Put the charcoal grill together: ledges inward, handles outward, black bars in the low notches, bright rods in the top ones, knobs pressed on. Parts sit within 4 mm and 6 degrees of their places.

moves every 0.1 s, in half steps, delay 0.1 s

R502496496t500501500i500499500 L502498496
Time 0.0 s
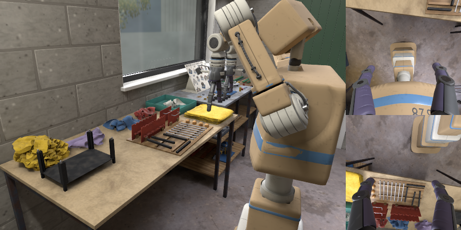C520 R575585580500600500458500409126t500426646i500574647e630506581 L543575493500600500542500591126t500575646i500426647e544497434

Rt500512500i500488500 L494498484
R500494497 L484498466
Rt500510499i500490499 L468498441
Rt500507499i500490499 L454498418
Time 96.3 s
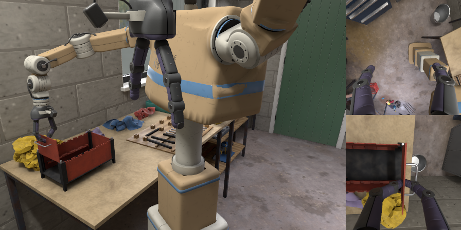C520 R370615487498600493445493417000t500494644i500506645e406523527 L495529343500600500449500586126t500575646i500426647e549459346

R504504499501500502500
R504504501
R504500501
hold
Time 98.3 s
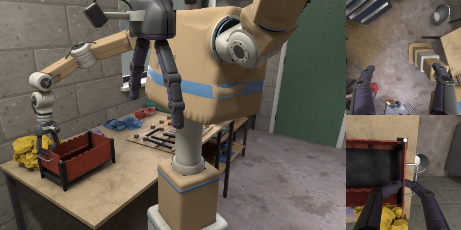C520 R370632486496600494445493417000t500494644i500506645e408533520 L495529343500600500449500586126t500575646i500426647e549459346

R503520503
R504520501
R504520501
R502510501
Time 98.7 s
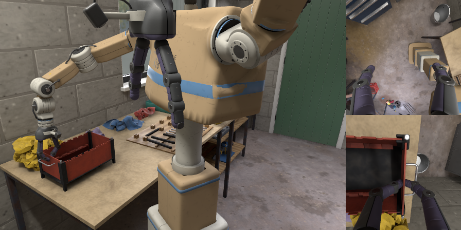C520 R370638486496600494445493417000t500494644i500506645e410537516 L495529343500600500449500586126t500575646i500426647e549459346

hold
hold
hold
R504498501t500519489i500471482
R504500501t500499500i500499500
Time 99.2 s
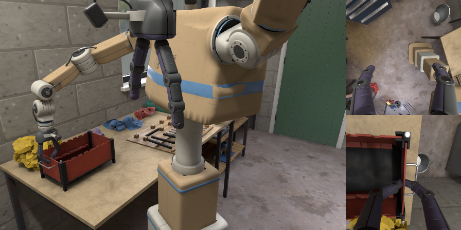C520 R370639486496600494445493417000t500493644i500506645e410537515 L495529343500600500449500586126t500575646i500426647e549459346

R506498502t500498500i500502500
R505496503t500497500i500504500
R503490503t500493500i500508500
R503480503t500491501i500509500
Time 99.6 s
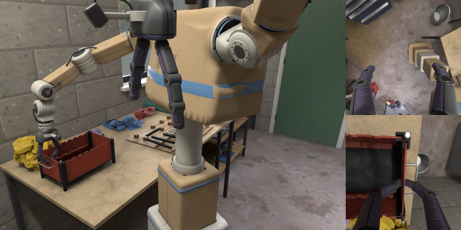C520 R370639486496600494445493417005t500489644i500510646e410537516 L495530343500600500449500586126t500575646i500426647e549459346

R504462501t500495501i500506501
R509446505
R527440522e488458559
R550446545
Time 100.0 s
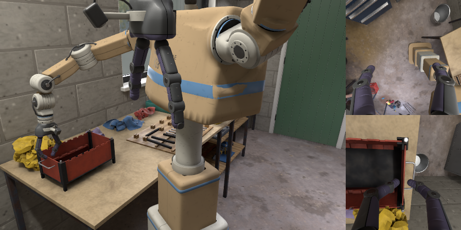C520 R372630488496600494445493417016t500484645i500517647e408531524 L495530343500600500449500586126t500575646i500426647e549459346

R572464565502498499500
R585486577t500499501
R590498580
R591498578501498498500
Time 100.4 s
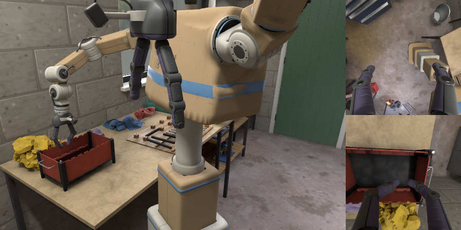C520 R388626502496600495446493416017t500483646i500517647e412527546 L495529343500600500449500586126t500575646i500426647e549459346

R591498578
R591498578501498496500
R589498578
R591498578
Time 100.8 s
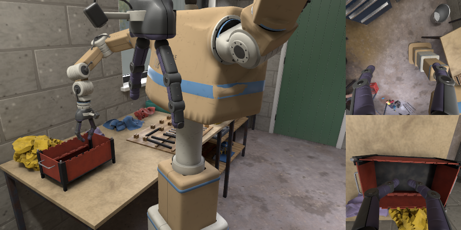C520 R406626519497600496447495416017t500483646i500516647e421524564 L495529343500600500449500586126t500575646i500426647e549459346

R591498578502498499500
R589500578
R589500578
R591500578501498498500
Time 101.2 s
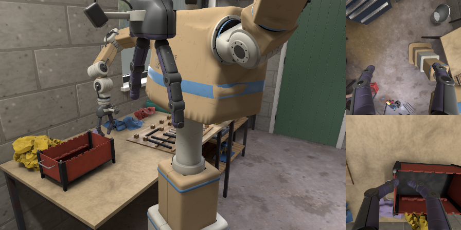C520 R424626535497600497447496415017t500483646i500516647e434518577 L495529343500600500449500586126t500575646i500426647e549459346

R589508576
R589520578
R587530575
R584534574502498501500
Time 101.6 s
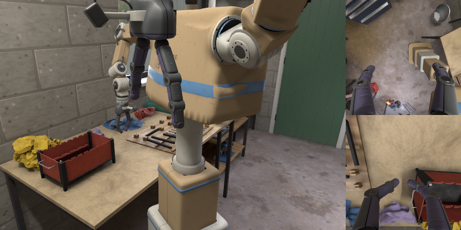C520 R442630551498600497448497415017t500483646i500516647e442511583 L495529343500600500449500586126t500575646i500426647e549459346

R584536574
R582534572
R584534574500500500500
R584534574502498501500
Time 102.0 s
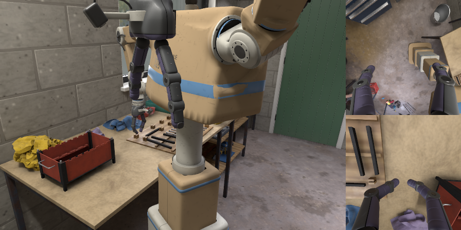C520 R460638567499600498449498414017t500483646i500516647e442516583 L495529343500600500449500586126t500575646i500426647e549459346

R584534572e508564494
R586534573e523568498
R586534573502500499500e535570499
R583536570
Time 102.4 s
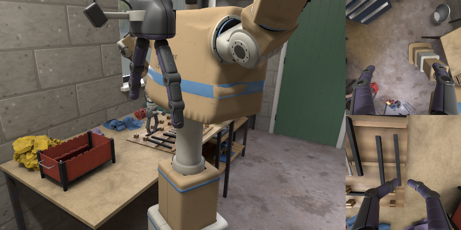C520 R476646582499600499450499413017t500483646i500516647e445530582 L495529343500600500449500586126t500575646i500426647e549459346

R567538558
R547538540
R526524519
hold
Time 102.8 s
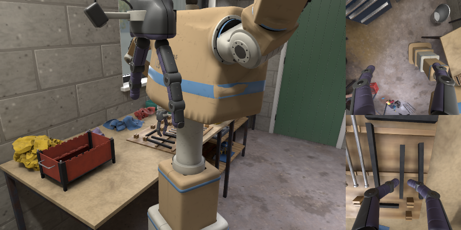C520 R487653591500600499450499413017t500483646i500516647e453541580 L495529343500600500449500586126t500575646i500426647e549459346

hold
hold
hold
R500498500
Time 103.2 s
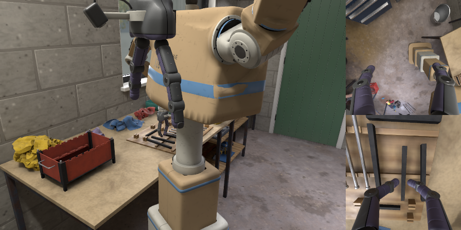C520 R487653591500600500450500413017t500483646i500516647e453541580 L495529343500600500449500586126t500575646i500426647e549459346

R498500499
hold
hold
hold
R502512501500498500500
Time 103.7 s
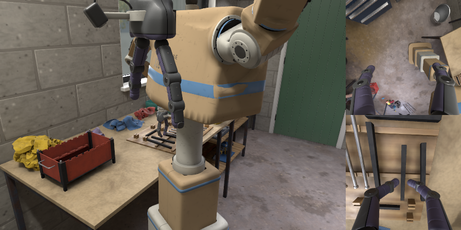C520 R486653591500600500450500413017t500483646i500516647e453541580 L495529343500600500449500586126t500575646i500426647e549459346

R501526502
R501530502
R502528501
R502516501
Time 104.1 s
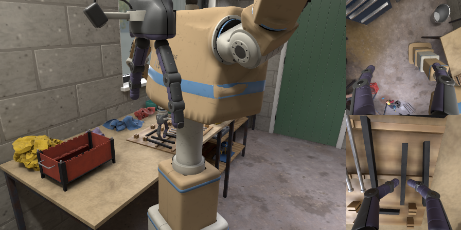C520 R486659591500600500451500413017t500483646i500516647e455546579 L495529343500600500449500586126t500575646i500426647e549459346

R502504501502500501500
hold
hold
R501498498t500506500i500495500
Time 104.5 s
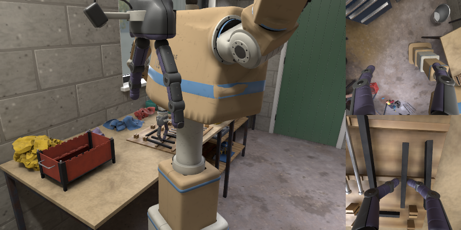C520 R486660591500600500451500413017t500483646i500516647e456546578 L495529343500600500449500586126t500575646i500426647e549459346

R501500498
R502502499t500506500i500495500
Ri500499500
Rt500515492i500478489
R501496498t500529482i500459472
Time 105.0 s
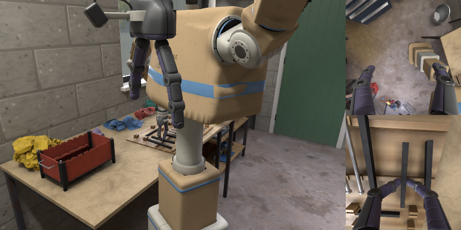C520 R486660591500600501451501413009t500488647i500513647e456546578 L495529343500600500449500586126t500575646i500426647e549459346

R495474495t500537472i500449455
R488450491501500498500t500536474i500450457
R464438474502500499500
R437436456505502497500t500534475i500450456
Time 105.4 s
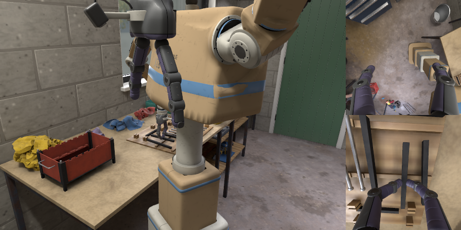C520 R484654590501600501451501413004t500491645i500512646e450538580 L495529343500600500449500586126t500575646i500426647e549459346

R422440444505502497500
R419444441505502497500
R419448441505502497500
R416448442505502497500
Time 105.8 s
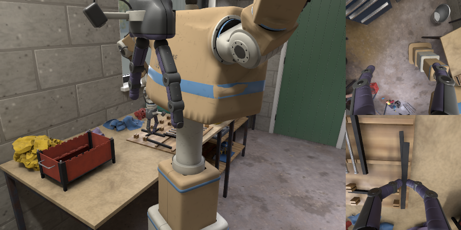C520 R468643579502600505450506414004t500491644i500512646e442520582 L495529343500600500449500586126t500575646i500426647e549459346

R416448442505502497500
R419448441505502495500
R419448441505502495500
R420452443505502495500
